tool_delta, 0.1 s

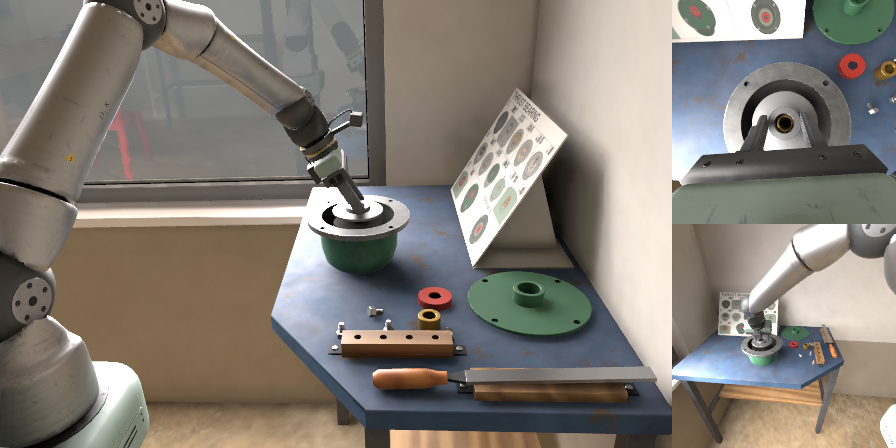R 20 423 1035, 49 87 1, 0 1 -100, 46. Camera 553, -2 41 91, 100 5 0

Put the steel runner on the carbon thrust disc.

R497501504500501500490
